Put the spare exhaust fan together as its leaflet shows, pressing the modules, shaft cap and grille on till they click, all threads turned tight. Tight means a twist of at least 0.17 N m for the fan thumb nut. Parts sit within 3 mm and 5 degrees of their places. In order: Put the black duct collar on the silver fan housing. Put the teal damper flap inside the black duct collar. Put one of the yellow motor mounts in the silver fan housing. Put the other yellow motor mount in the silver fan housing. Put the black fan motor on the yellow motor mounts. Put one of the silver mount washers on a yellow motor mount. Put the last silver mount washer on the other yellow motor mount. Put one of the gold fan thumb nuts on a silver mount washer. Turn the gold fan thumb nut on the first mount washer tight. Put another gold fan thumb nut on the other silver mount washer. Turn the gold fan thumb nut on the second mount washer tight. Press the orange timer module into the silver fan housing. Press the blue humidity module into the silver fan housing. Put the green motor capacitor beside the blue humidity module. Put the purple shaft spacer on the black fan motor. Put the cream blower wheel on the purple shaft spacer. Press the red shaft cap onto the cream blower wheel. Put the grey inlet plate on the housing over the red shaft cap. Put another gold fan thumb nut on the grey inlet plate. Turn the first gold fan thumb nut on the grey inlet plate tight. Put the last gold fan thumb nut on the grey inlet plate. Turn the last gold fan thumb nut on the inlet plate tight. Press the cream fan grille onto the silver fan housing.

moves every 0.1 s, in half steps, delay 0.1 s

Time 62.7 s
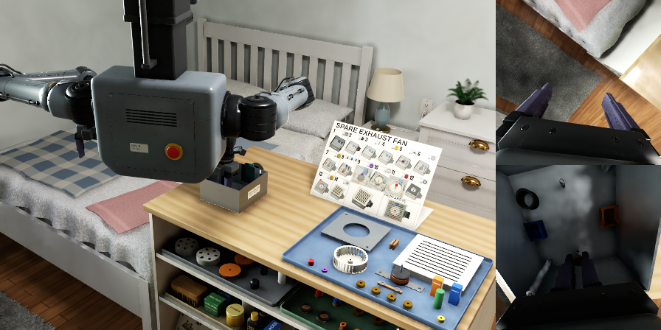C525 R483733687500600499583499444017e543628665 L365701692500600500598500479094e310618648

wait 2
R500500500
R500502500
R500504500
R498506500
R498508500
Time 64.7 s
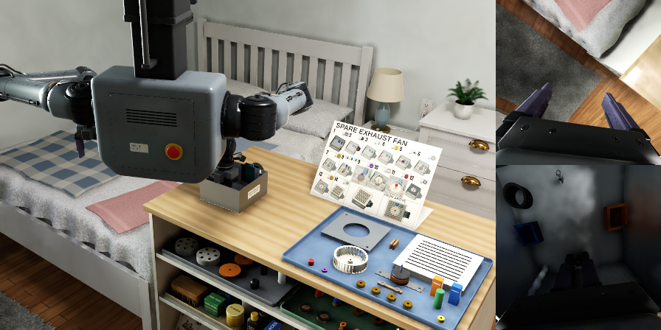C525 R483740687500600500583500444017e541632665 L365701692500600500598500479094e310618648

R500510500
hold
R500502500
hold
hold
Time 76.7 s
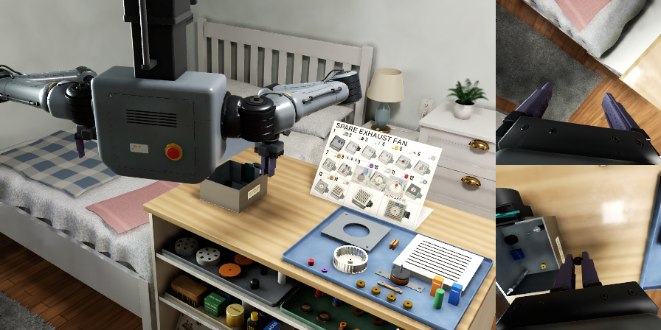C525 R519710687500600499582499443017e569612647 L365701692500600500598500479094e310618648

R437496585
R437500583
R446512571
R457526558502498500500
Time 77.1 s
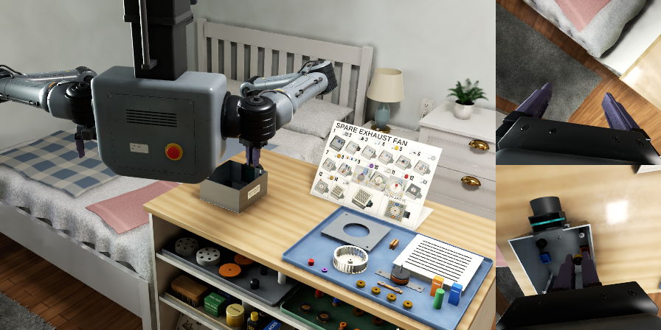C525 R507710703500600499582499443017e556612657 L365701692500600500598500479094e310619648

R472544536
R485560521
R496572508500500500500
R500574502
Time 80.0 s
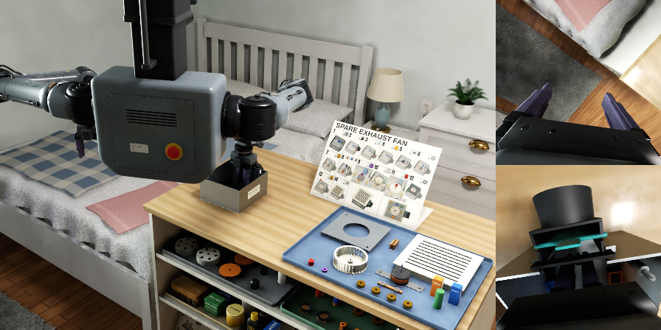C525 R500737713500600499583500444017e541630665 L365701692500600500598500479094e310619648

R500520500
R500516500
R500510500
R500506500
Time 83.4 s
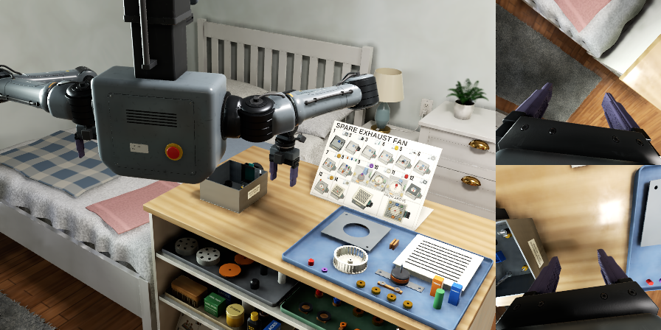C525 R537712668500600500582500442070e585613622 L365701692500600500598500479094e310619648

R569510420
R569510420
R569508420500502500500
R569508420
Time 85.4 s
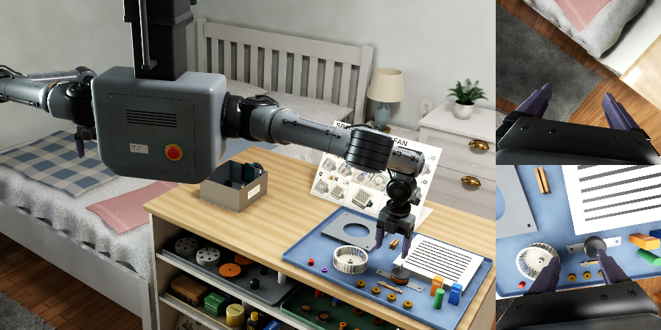C525 R612722579500600500579500439070e571616530 L365701692500600500598500479094e310619648

R519504479500502500500
hold
hold
hold
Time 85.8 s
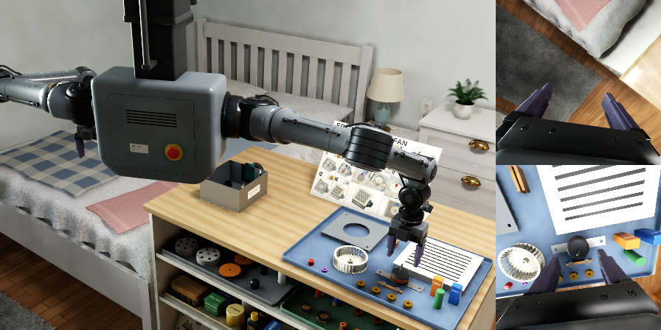C525 R617722572500600500579500439070e571615530 L365701692500600500598500479094e310619648

R500508500
R500520502500498500500
R500530502
R500536500e508516506
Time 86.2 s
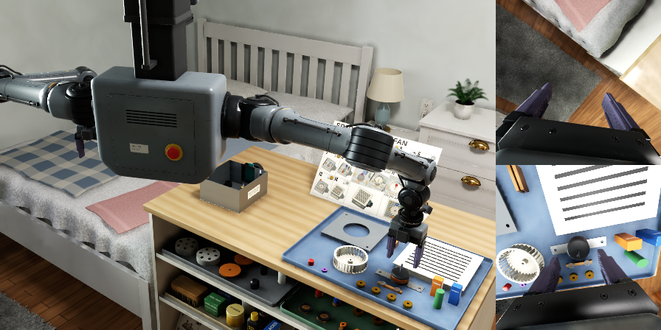C525 R617725573500600500579500439070e571616531 L365701692500600500598500479094e310619648

R500538500e508520506
R498538500
R500538500
R500536500
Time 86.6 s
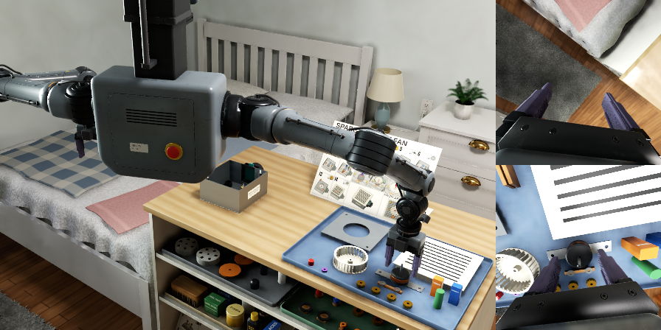C525 R617734573500600500579500439070e574620534 L365701692500600500598500479094e310619648

R500528500
R500520500
R500510500
hold
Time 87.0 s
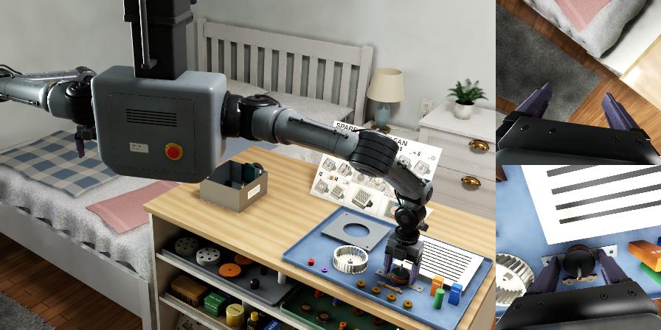C525 R617739573500600500579500439070e575621536 L365701692500600500598500479094e310619648

hold
R500500498500500500460
R500500500500500500460
R500500500500500500460
hold
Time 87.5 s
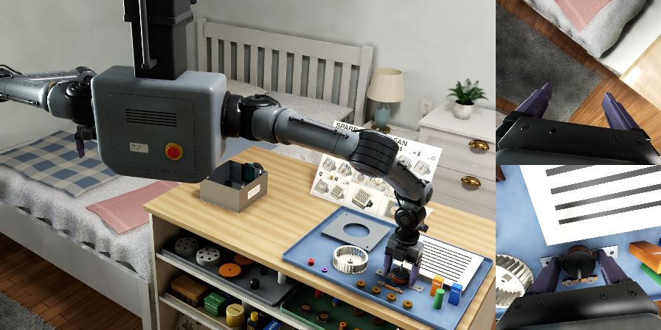C525 R617740573500600500579500439058e575621536 L365701692500600500598500479094e310619648

R500500500500500500460
R500500500500500500490
R500500500500500500490
R500500500500500500490
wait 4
R500478500
R498456502e483488481
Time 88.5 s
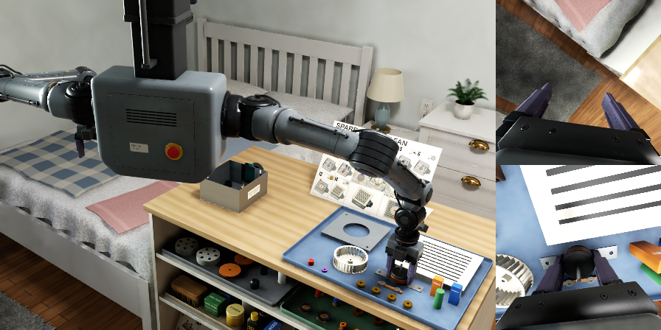C525 R617740573500600500579500439053e575621536 L365701692500600500598500479094e310619648

R487442513500506500500e481486477 Le502502500
R472438532500512500500e483486481
R451452555500518500500e493494490 Le500496498
R434472570500522500500e502506502 Le500498498
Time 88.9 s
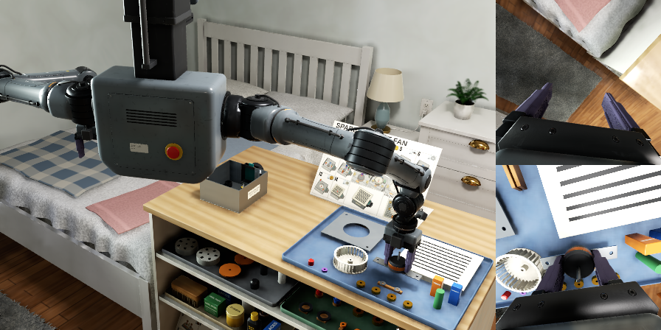C525 R614728576500600500577500436053e572618531 L365701692500600500598500479094e310619648

R428482576500524502500e508510508
R428482576500526502500e515514517
R428482576500526500500
R428482576500526500500
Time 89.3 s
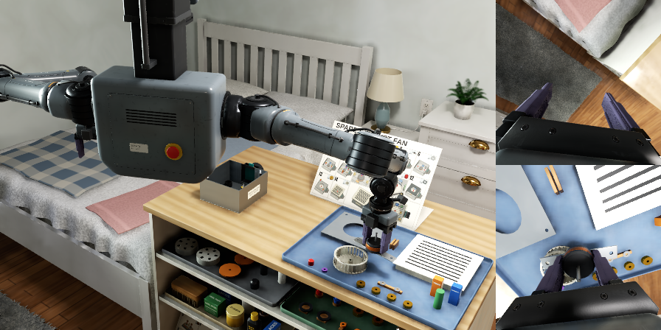C525 R598724592500600500564500423053e573620533 L365701692500600500598500479094e310619648

R428484576500526502500
R427484578502526500500
R428482576502526500500
R426482576500526502500
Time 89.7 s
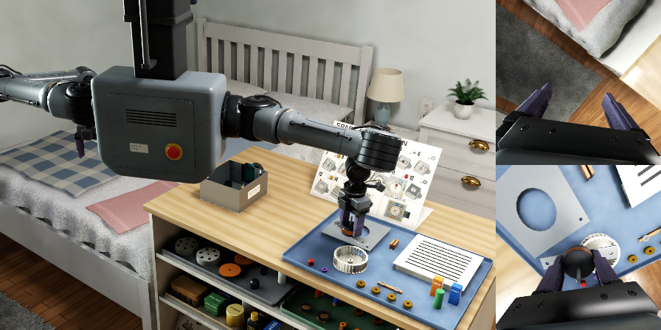C525 R583720609501600500547500412053e580621543 L365701692500600500598500479094e310619648

R426484576500526502500
R427484578500526500500
R426482576500526500500
R426482574500526500500
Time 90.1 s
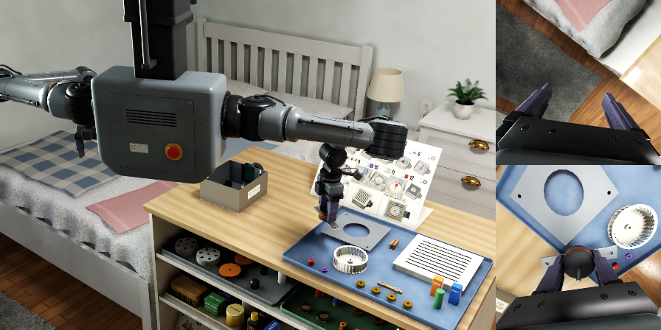C525 R566717626500600500529500404053e589622563 L365701692500600500598500479094e310619648

R426482574500526502500
R426482576500526502500
R424482574500526500500e497494628
R424482574502526500500e485488627
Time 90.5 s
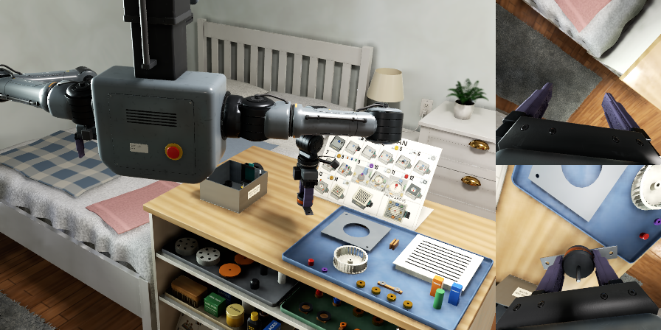C525 R550713643500600499510500400053e593623589 L365701692500600500598500479094e310619648

R424482574500526500500e475476627
R424484572500526502500e461460626 Le500496498
R424484574500526502500e451454617
R426486574500526500500e446468607
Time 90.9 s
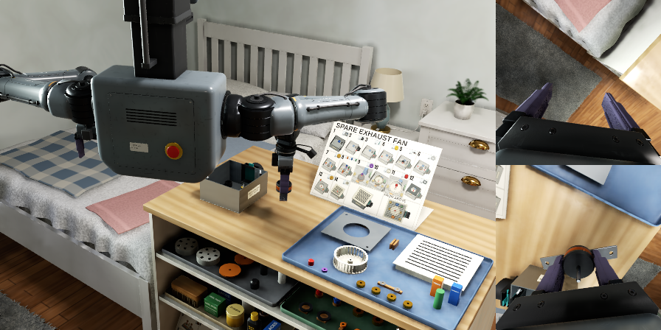C525 R533710659500600500490500401053e588617618 L365701692500600500598500479094e310618648

R424488574500526500500e436476601
R422490574502526500500e431474592
R424494574502526500500e429482582
R426496574500526502500e430498572
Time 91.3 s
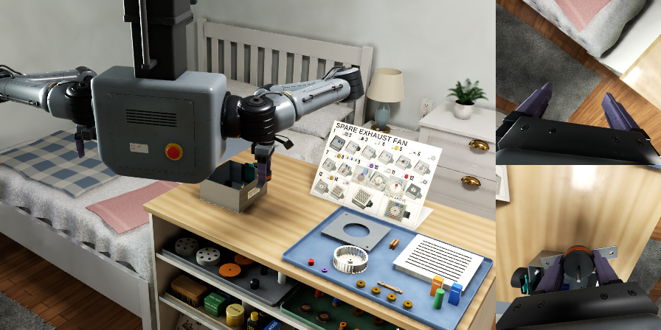C525 R516708676500600500470500405053e574611641 L365701692500600500598500479094e310619648

R424498572500526502500e424506568
R426500572502524500500e422508562
R434510562502520500500e431514550
R447522549500516500500e442520539
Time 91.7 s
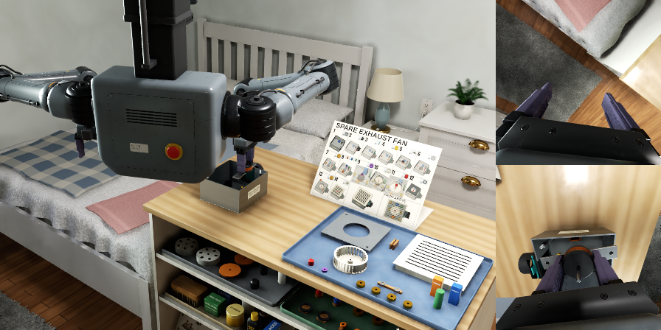C525 R500708692500600500452500412053e557611656 L365701692500600500598500479094e310619648

R468542532500512500500e458528526
R483556519e473534517 Le500500498
R494568508502502500500e483540511
R500570502e492548504
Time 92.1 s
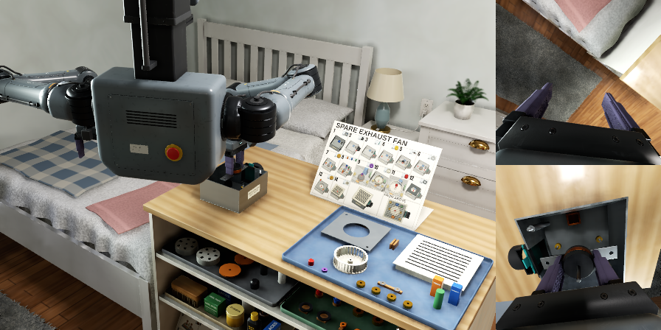C525 R492717700500600500444500417053e547618663 L365701692500600500598500479094e310619648

R502560498e494548502
R502540498
R502518502
hold
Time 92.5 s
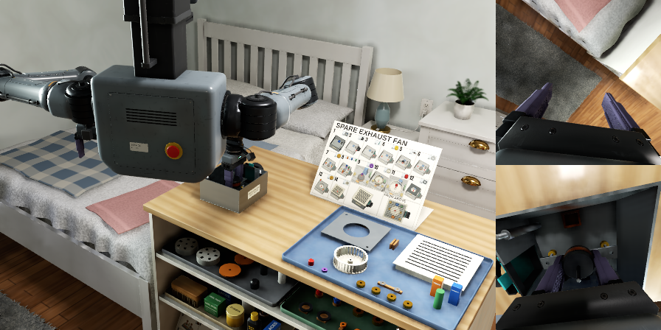C525 R491730700500600500444500417053e545627664 L365701692500600500598500479094e310618648

hold
hold
R500500500
hold
R500502500
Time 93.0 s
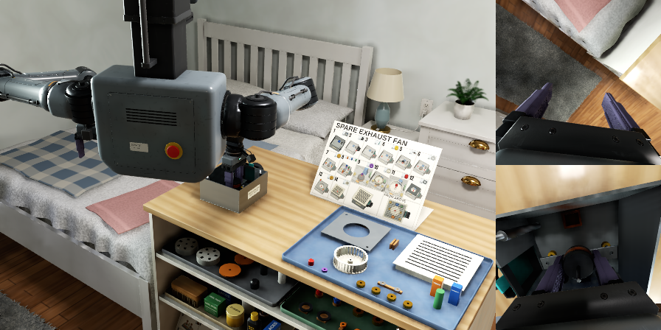C525 R492731700500600500444500417053e545627664 L365701692500600500598500479094e310618648

R500504500498500500500
R500506498
R500506500
R502506500
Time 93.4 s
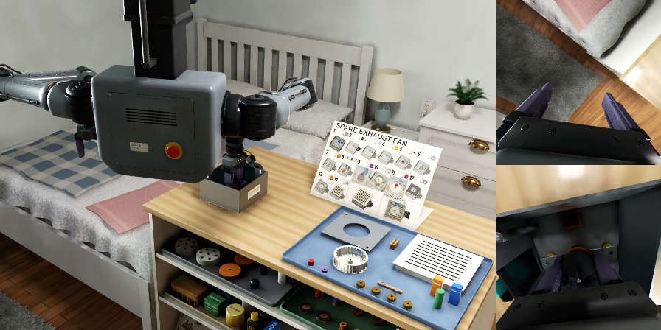C525 R492733700500600499444499417053e545628664 L365701692500600500598500479094e310618648

R502504500
R500502500
hold
R500500502
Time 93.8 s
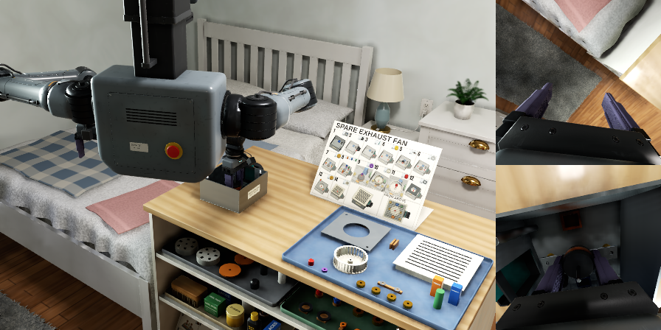C525 R492734700500600499444500417053e545629664 L365701692500600500598500479094e310618648

hold
R500498500
hold
R500498500
R500504500
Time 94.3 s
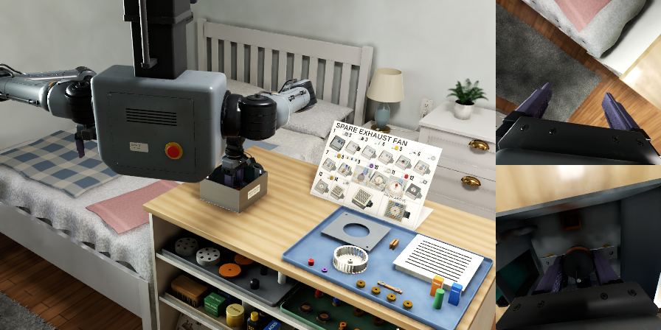C525 R492734700500600499444500417053e544629664 L365701692500600500598500479094e310618648

R500512500
R500512500
R500508502
R500504502
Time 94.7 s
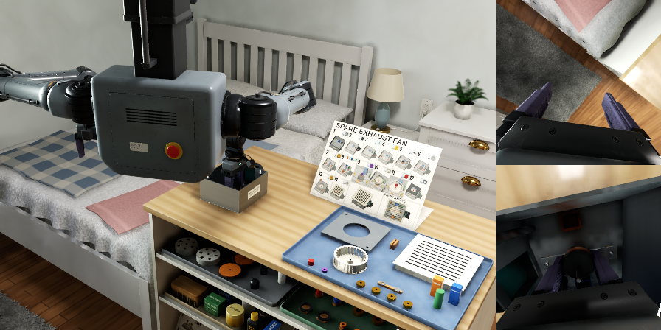C525 R492737700500600499444500417053e544631664 L365701692500600500598500479094e310618648

R500502500
hold
hold
R500500500500500500510
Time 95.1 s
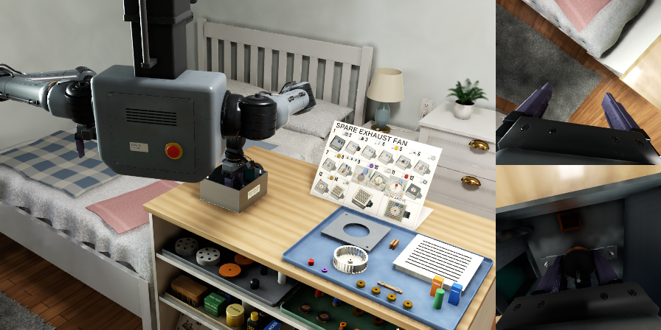C525 R492738700500600500444500417053e544631664 L365701692500600500598500479094e310618648

R500500500500500500509
hold
hold
hold
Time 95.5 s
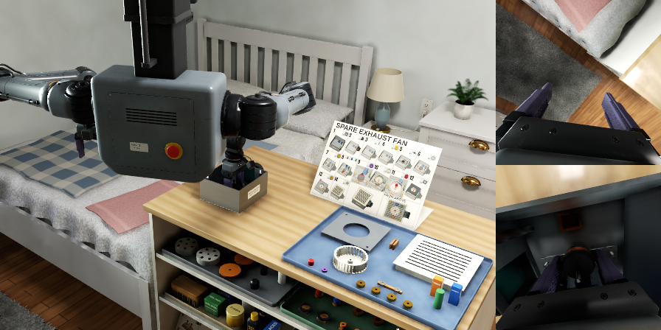C525 R492738700500600500444500417063e544631664 L365701692500600500598500479094e310618648

hold
hold
hold
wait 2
R500488500
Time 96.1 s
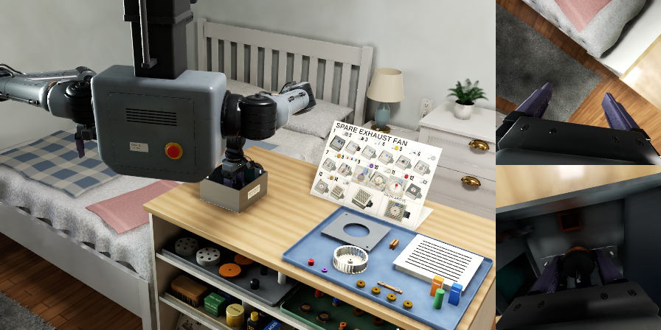C525 R492738700500600500444500417062e544631664 L365701692500600500598500479094e310618648

R500472500
R502448502
R502430500e514456499
R502418498e514448499
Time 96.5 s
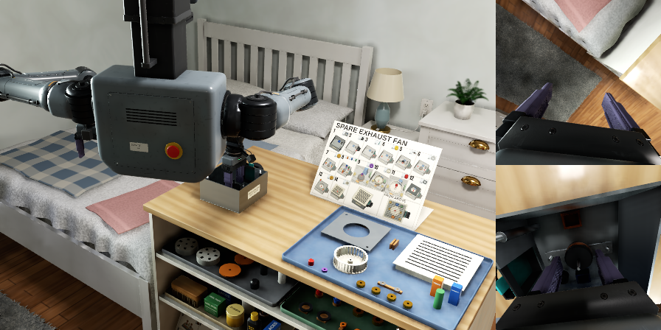C525 R492729700500600500444500417062e545628664 L365701692500600500598500479094e310618648

R506420492e518448493
R517432483e527440485
R532450468500502500467e537446476
R551470451e556470463
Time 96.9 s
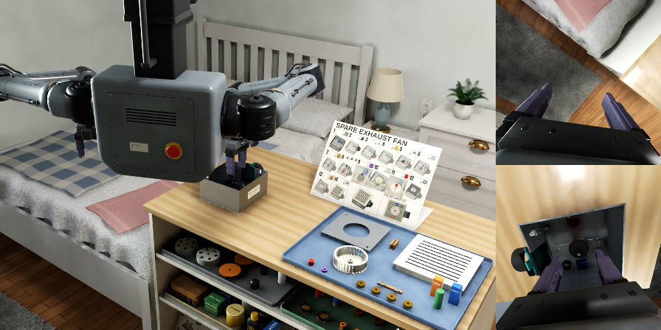C525 R494713697500600500444500417062e550616662 L365701692500600500598500479094e310618648

R566486438e567486452
R572496432
R574500428
R576504426498502500500
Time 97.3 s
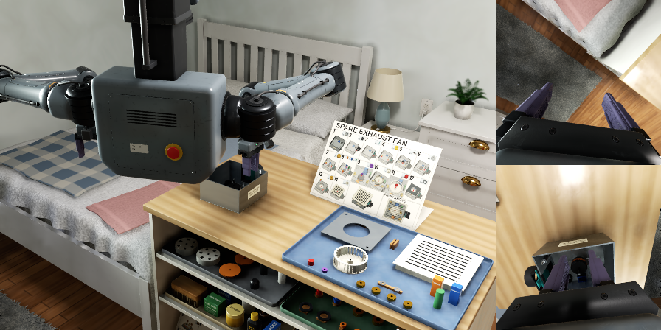C525 R511710681500600500443500418029e568611647 L365701692500600500598500479094e310619648

R576508428
R574510428e563504417
R574512426e557504411
R576514428
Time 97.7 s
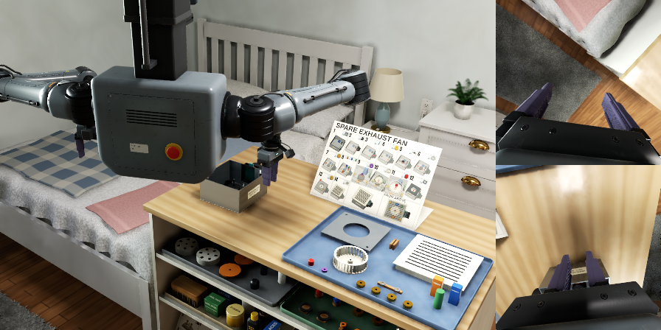C525 R525712667500600500443500418029e579612633 L365701692500600500598500479094e310619648

R576516428
R574514428500502500500
R574514428
R574516426
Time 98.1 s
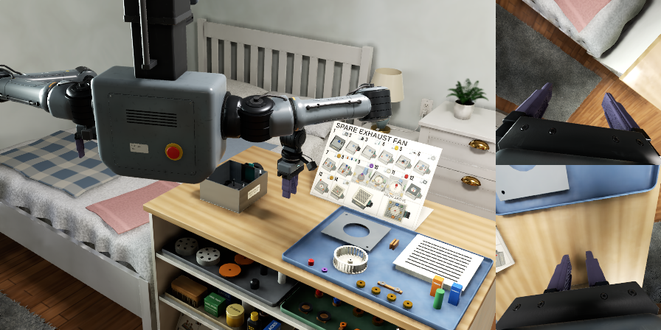C525 R541715651499600500442500419029e590616609 L365701692500600500598500479094e310619648

R572516424498502498500
R570516424
R568516424
R567514422e479516371
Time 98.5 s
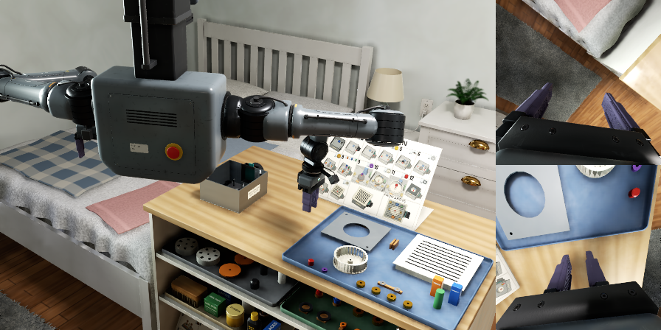C525 R557718634500600499441499419029e593622580 L365701692500600500598500479094e310619648

R565514420500502500500e469502382
R565516418e464488392
R563514417e458488399
R561514415e451494405
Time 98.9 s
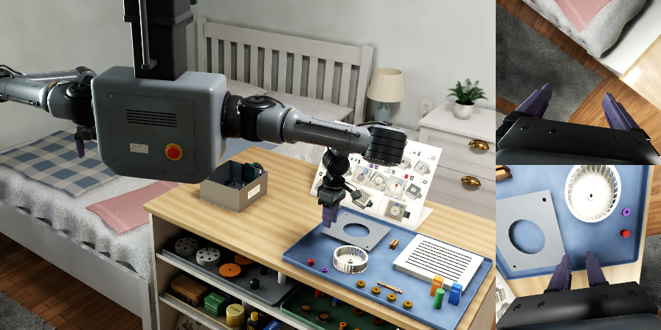C525 R571722616499600499441499420029e586623553 L365701692500600500598500479094e310619648

R559514415
R557516413500502498500
R557516413
R557514413e455490445
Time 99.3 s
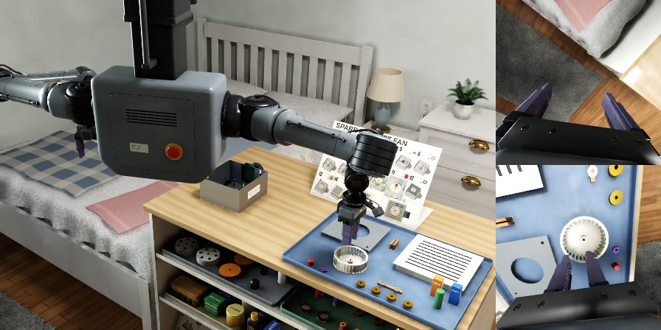C525 R584725596500600500440500420029e575621535 L365701692500600500598500479094e310618648

R557514413e459494454
R557516415500502500500e468496466
R557520417e475494477
R548534427e489504489
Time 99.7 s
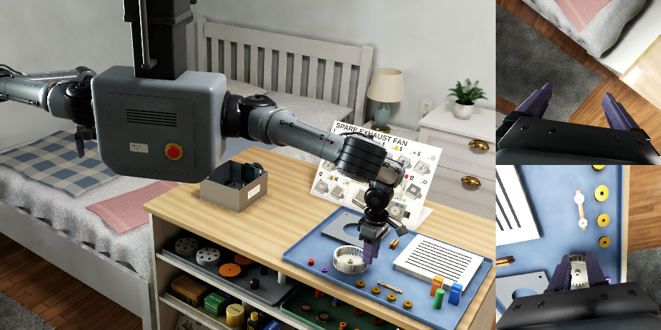C525 R598729575500600500439500421029e565619524 L365701692500600500598500479094e310619648

R537546442e498510496
R522532469e504510504
hold
hold
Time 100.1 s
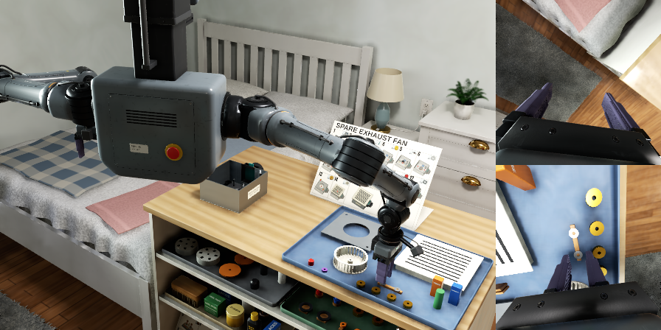C525 R603735567500600500439500421029e564620524 L365701692500600500598500479094e310618648

hold
hold
hold
R500508500
R500516498
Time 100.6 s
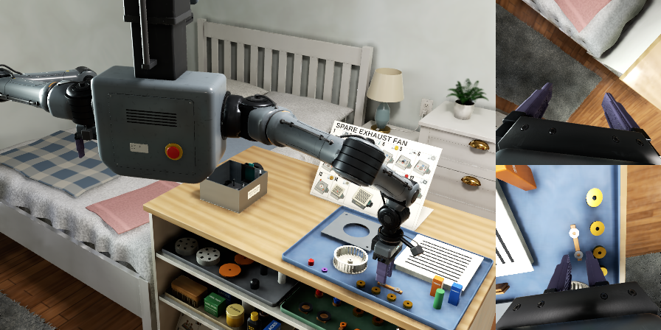C525 R603736567500600500439500421029e565621524 L365701692500600500598500479094e310619648

R500520498
R500522500
R500514500
hold
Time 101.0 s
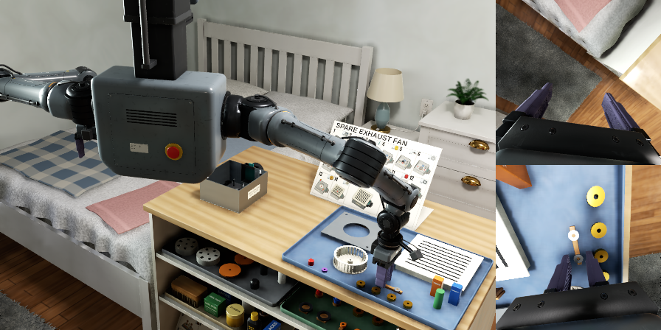C525 R603740567500600500439500421029e566622525 L365701692500600500598500479094e310619648

hold
R500500500500500500471
hold
hold
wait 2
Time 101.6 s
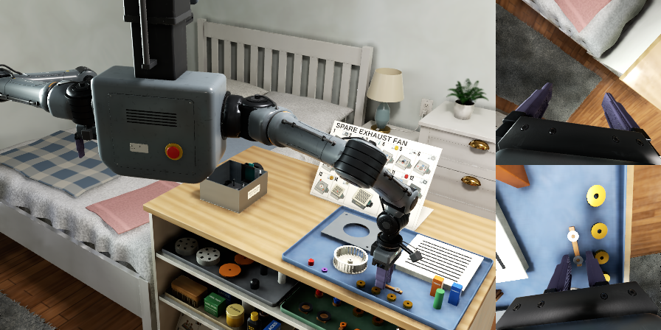C525 R603740567500600500439500421029e566622525 L365701692500600500598500479094e310619648

hold
hold
hold
R496476508500498500500
R487452519500494500500e489480487
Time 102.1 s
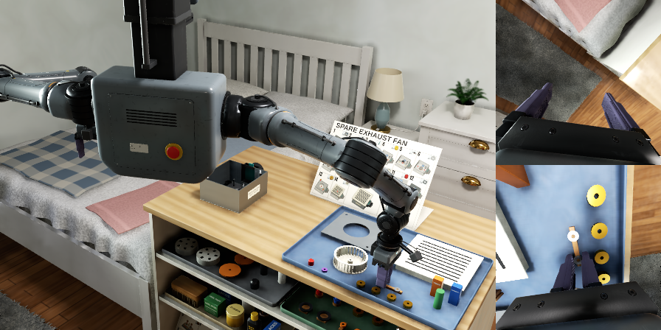C525 R603740567500600500439500421017e566622525 L365701692500600500598500479094e310619648

R470450542500486500500e494484494
R452460567500478500500e510490509
R443470583500472500500e521496521
R441476587500470502500e532500532
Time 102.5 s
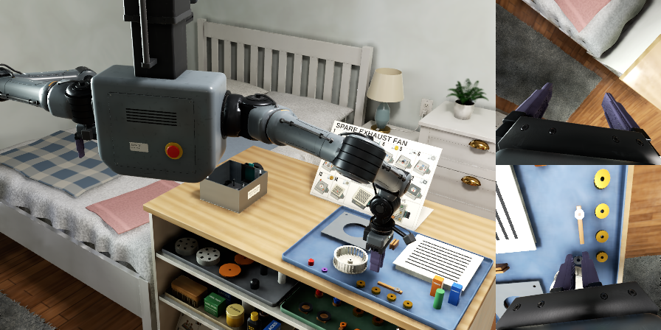C525 R597730576501600500448500415017e565619524 L365701692500600500598500479094e310618648

R441480585500472502500e538504540
R441484587500472500500e545506549
R439486587500472500500e547510557
R441486589500472500500e552510569
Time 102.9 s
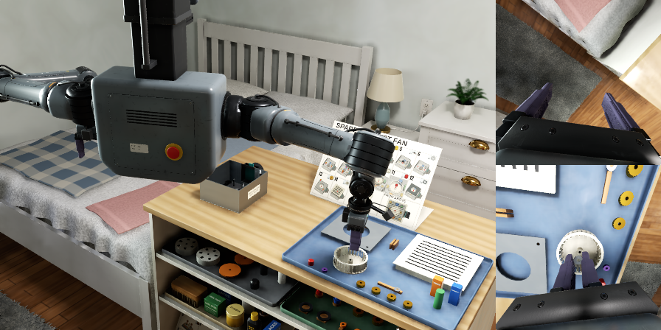C525 R584726595500600500468500405017e573619533 L365701692500600500598500479094e310619648

R441486587500472500500e552510581
R439484587500472502500e549510593
R439484587500472502500e547510597
R437486585500472500500
